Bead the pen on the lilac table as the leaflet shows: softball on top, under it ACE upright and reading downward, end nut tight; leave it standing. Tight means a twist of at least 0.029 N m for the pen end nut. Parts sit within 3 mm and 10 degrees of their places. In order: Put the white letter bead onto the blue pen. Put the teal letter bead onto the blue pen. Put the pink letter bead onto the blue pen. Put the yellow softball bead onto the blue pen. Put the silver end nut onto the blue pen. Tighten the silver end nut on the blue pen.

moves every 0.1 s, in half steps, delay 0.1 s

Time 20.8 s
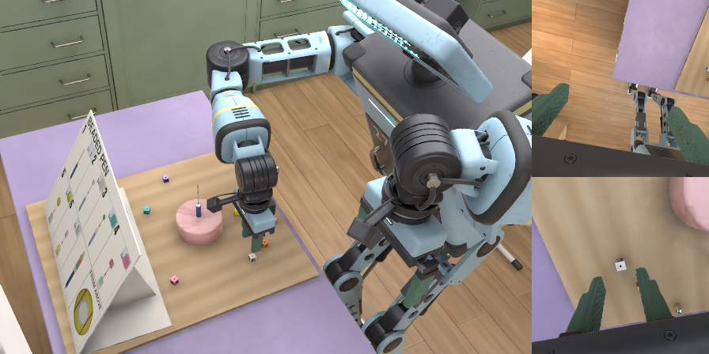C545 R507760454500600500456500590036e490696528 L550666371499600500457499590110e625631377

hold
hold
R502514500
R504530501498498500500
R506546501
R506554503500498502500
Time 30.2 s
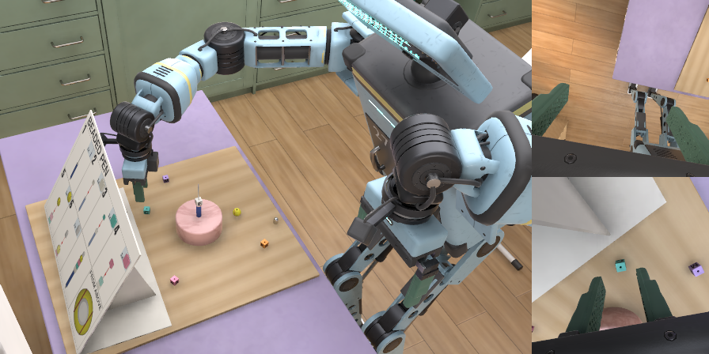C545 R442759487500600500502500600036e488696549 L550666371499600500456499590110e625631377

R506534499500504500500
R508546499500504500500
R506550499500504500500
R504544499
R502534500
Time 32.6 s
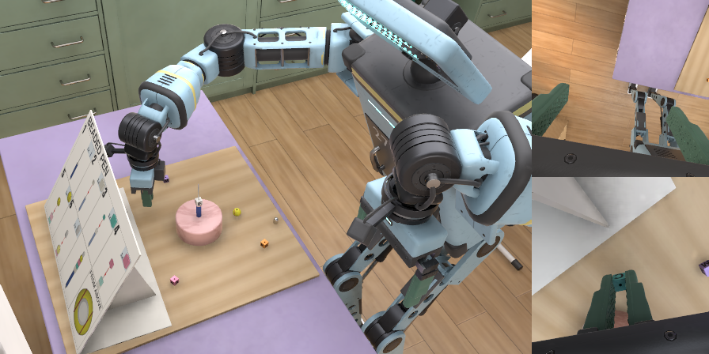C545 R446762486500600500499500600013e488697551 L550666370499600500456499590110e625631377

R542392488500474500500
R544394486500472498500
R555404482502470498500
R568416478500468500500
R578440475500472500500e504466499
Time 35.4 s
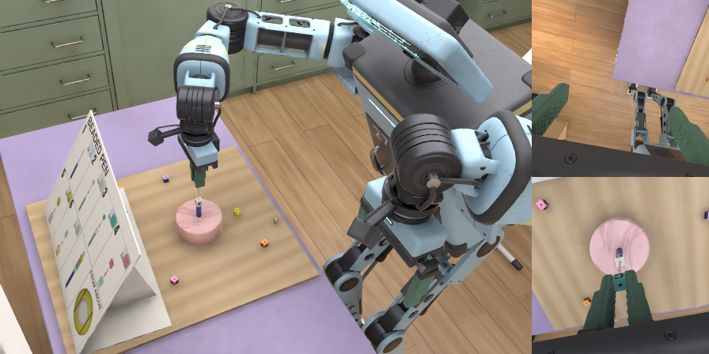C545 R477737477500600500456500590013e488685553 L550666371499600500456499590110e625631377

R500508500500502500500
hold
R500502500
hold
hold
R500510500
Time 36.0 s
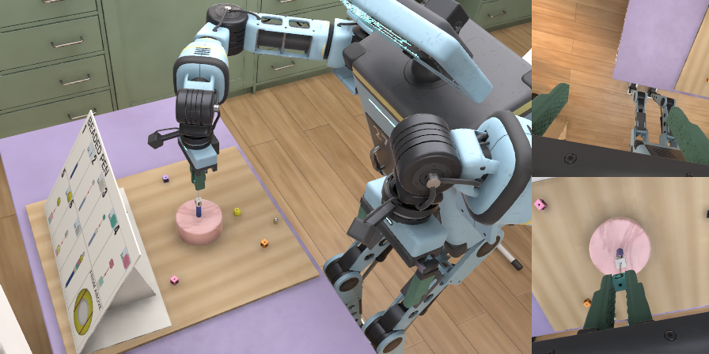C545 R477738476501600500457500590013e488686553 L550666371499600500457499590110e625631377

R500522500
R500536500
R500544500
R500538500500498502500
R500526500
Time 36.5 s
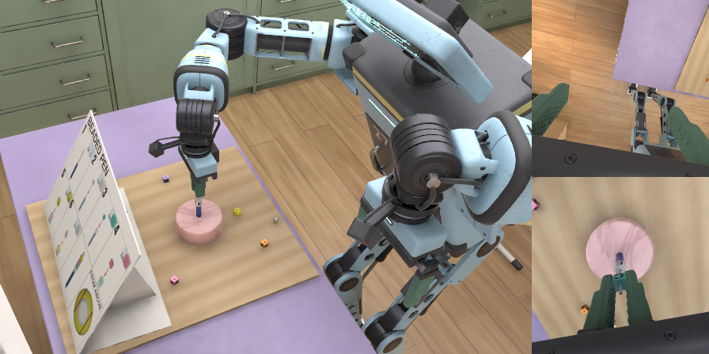C545 R477745477501600500457500590013e488689553 L550666371499600500457499590110e625631377

R500514500
R500506500500500500523
hold
hold
hold
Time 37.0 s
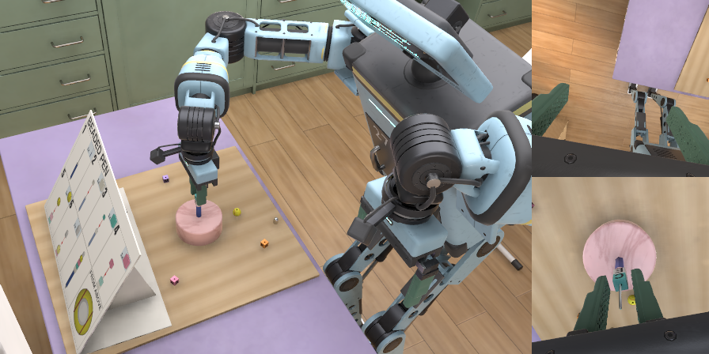C545 R477749476500600500456500590033e488691553 L550666371499600500456499590110e625631377

hold
hold
R500486500
R500468500
R500438500e500462498
R497418492
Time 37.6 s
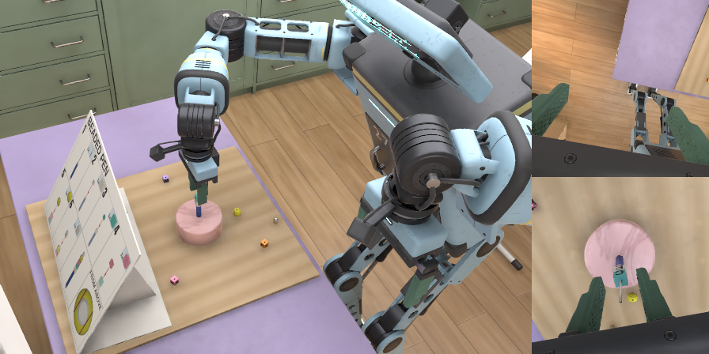C545 R477746476500600500456500590036e488690553 L550666371499600500457499590110e625631377

R487434462500490500500
R476470430502478500500
R470524417502474500500
R470566417500474500500
R471584419500474500500
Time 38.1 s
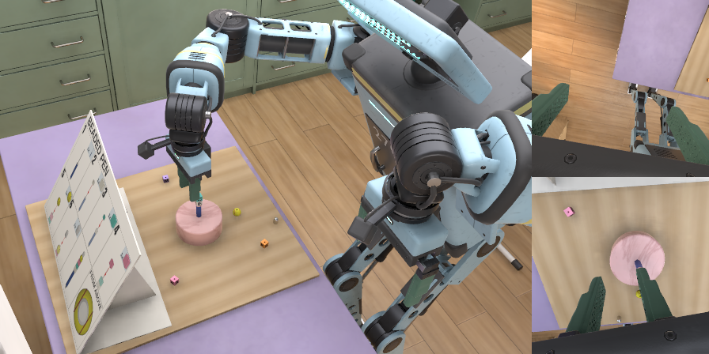C545 R472735464500600500444500583036e488684539 L550666370499600500456499590110e625631377

R476580418500474502500
R478572418500476502500
R481562422500478502500
R486546443500484502500
R491528466498490502500
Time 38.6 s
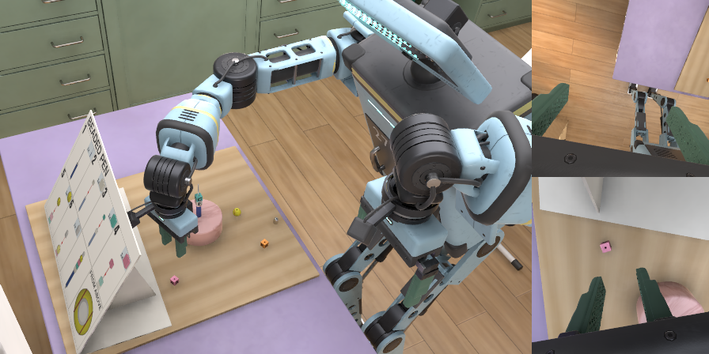C545 R466755441501600501427500568036e496695511 L550666370499600500456500590110e625631377

R494514487
R497504495
hold
hold
R504516499
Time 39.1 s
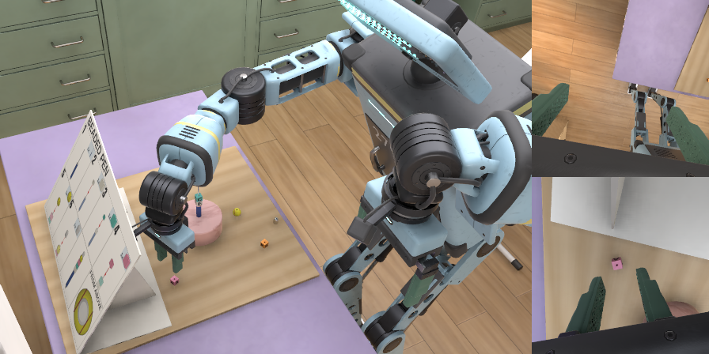C545 R464759437500600500424500565036e500697505 L550666371499600500457500590110e625631377

R506532499
R508550501500498500500
R506558501
R504554501
R502538498
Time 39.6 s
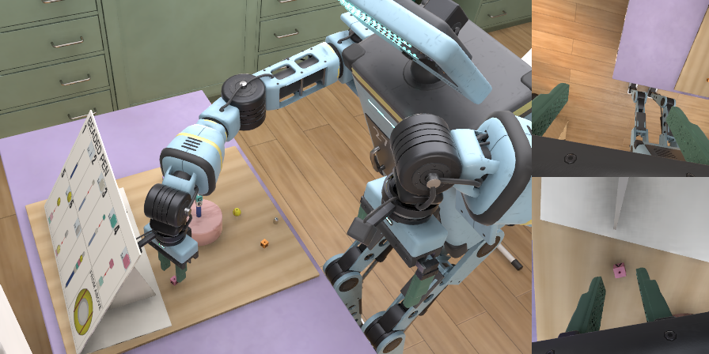C545 R466768437500600500423500564036e500702505 L550666371499600500457499590110e625631377

R500520500
hold
R500500500
hold
R500500500500500502464
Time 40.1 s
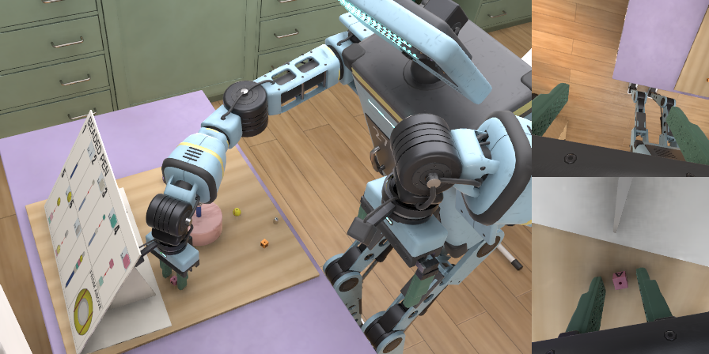C545 R466774437500600500423500564036e501705504 L550666371499600500456499590110e625631377

hold
hold
hold
hold
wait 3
R500486500
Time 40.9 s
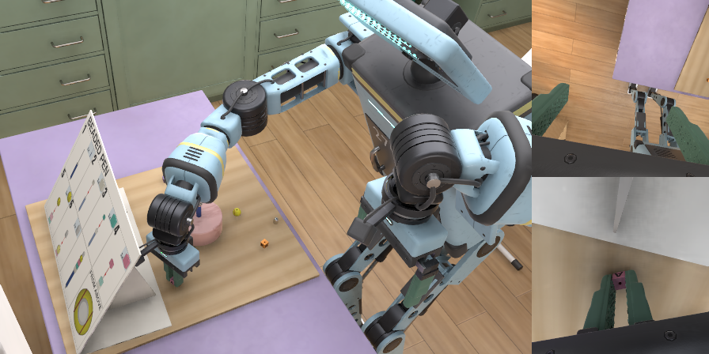C545 R466774437499600500423500564013e501705504 L550666371499600500456499590110e625631377

R501468504
R504442517500506498500
R509422534500512498500
R513406550500518498500
R515402561500522498500
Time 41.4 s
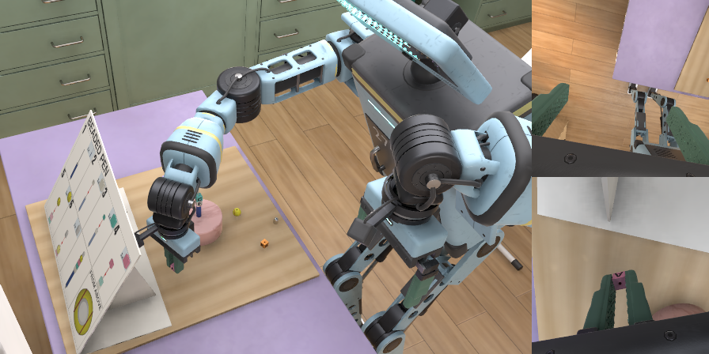C545 R467764439499600500425500566013e496698512 L550666370499600500456499590110e625631377

R517400563500522498500
R519402563500522498500
R518404567502526498500
R518408571503528496500e493448572
R521430578500524498500
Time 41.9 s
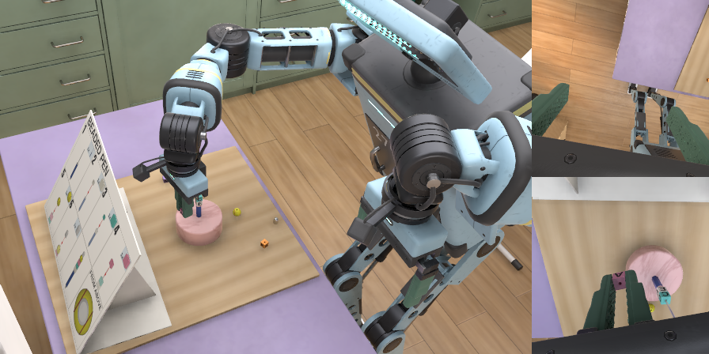C545 R472735458499600500443500582013e489685533 L550666371499600500456499590110e625631377

R521456580500518498500
R517482565500512498500
R510494542500508498500
R505498519
hold
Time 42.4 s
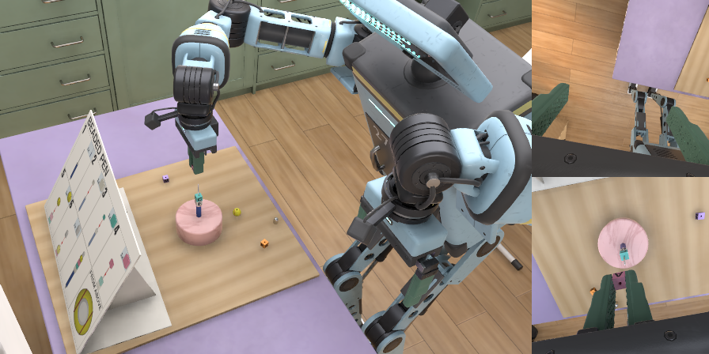C545 R476724476500600500456500590013e489679551 L550666371499600500457499590110e625631377

hold
hold
R500514502
R502528502502500500500
R502540502
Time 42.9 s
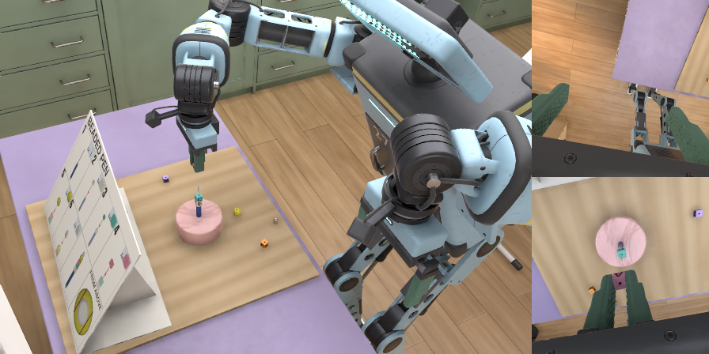C545 R476725476500600500456500590013e488679552 L550666371499600500456499590110e625631377

R502544502
R502538502
R500528500
R500514500
hold
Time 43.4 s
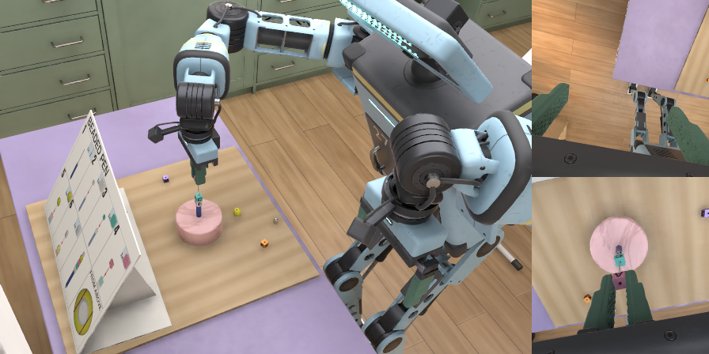C545 R477735477500600501456499590013e488684552 L550666371499600500457499590110e625631377

R500500500
hold
R500502500
R500504500
R500506500
R500508500
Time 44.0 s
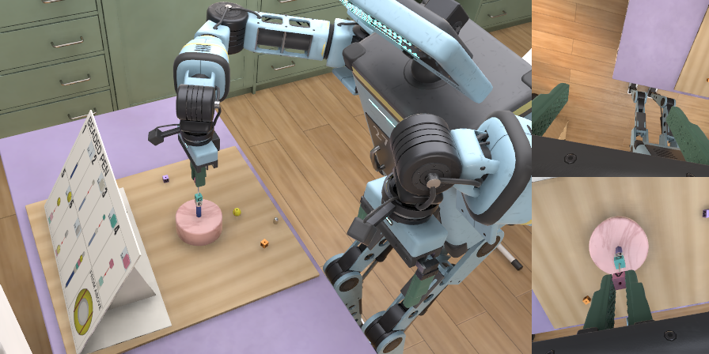C545 R477736477500600501456499590013e488685552 L550666371499600500457499590110e625631377

R500508500498500502500
R500508500
R500506500
R500504500
hold
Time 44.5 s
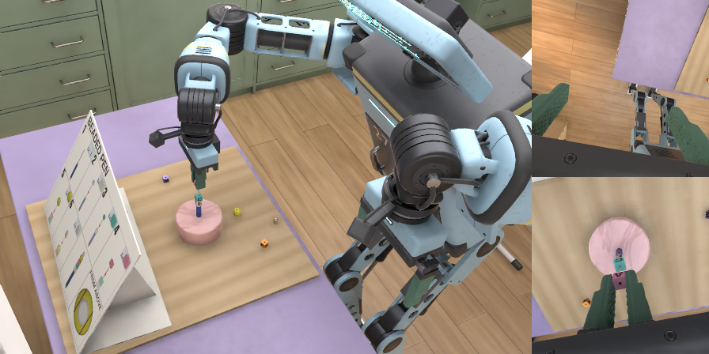C545 R477738477500600500456500590013e488686553 L550666371499600500457499590110e625631377

hold
hold
R500506500
R500514498
R502524498500500498500
R500528498
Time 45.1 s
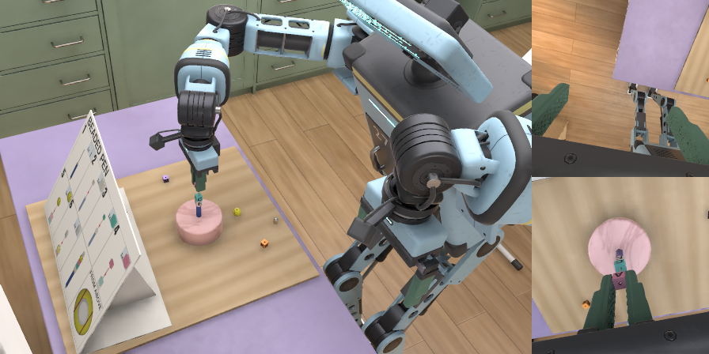C545 R477739477500600500456500590013e488687553 L550666371499600500457499590110e625631377

R500526500
R500516500
R500510500
R500506500500502500523
hold
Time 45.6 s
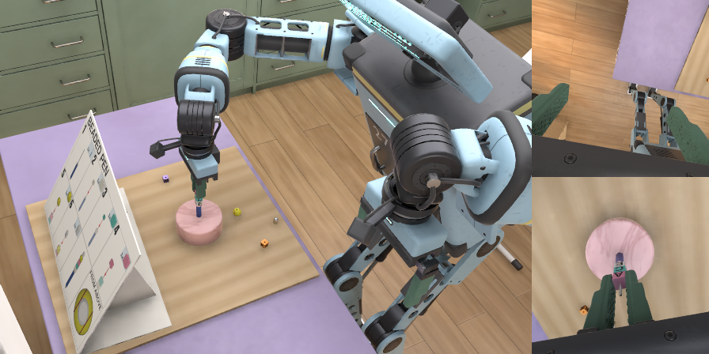C545 R477745477500600500456500590013e488689553 L550666371499600500457499590110e625631377

hold
hold
hold
hold
R500488500e500486498
R500472500
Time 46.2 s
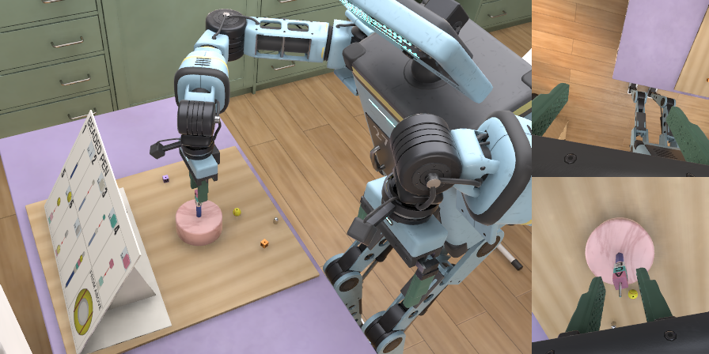C545 R477745477501600500457500590036e488690553 L550666371499600500456499590110e625631377

R504446501
R511436506500498500500
R536470519500496500500
R560522535502494500500
R563562536500492500500
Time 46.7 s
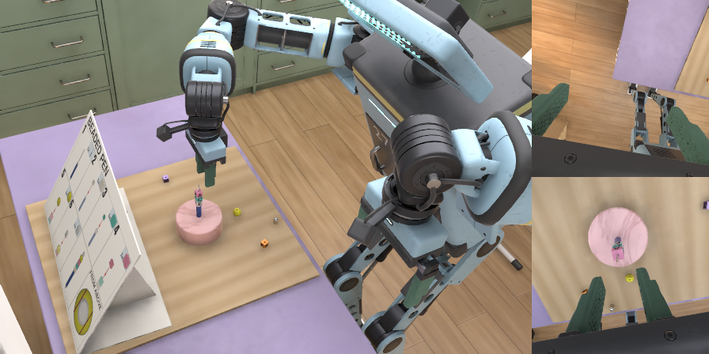C545 R483736479500600500455500589036e488684555 L550666370499600500456499590110e625631377

R554584530500492500500
R545586527500492498500e503534523
R539572522500494500500
R528550514500496500500
R517530509
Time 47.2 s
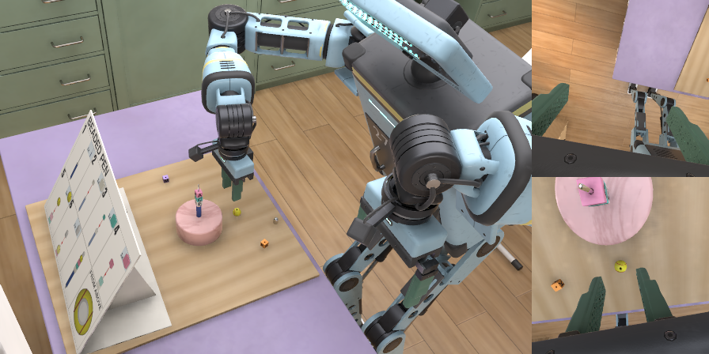C545 R495754487500600500449500586036e489692563 L550666370499600500456499590110e625631377

R507514505
hold
hold
hold
R500508500
R502520500
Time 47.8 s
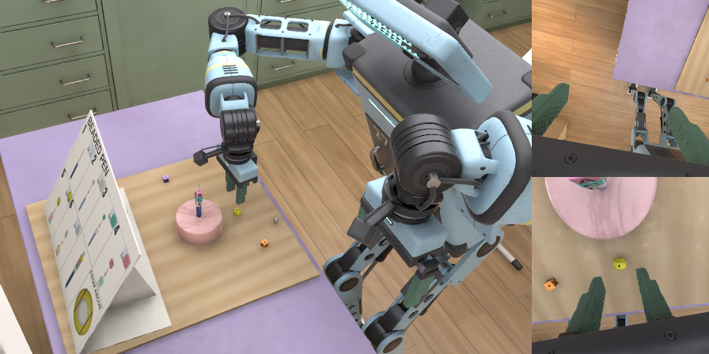C545 R497758488500600500449500586036e489695564 L550666371499600500456499590110e625631377

R504536501
R504548499
R504550499
R502544500
R500534500
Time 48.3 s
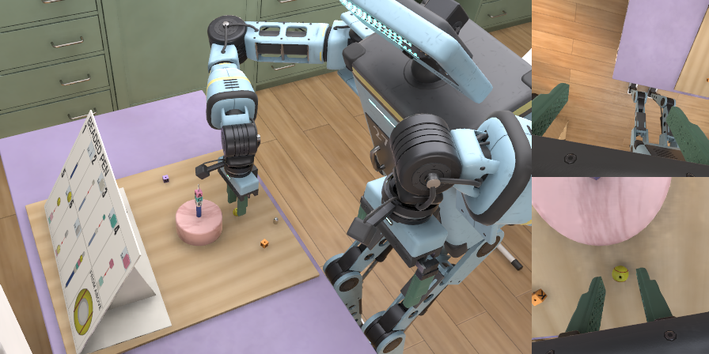C545 R498770488500600500449500586036e489700563 L550666371499600500457499590110e625631377

R500524500
R500512500
hold
hold
R502500500500498500464
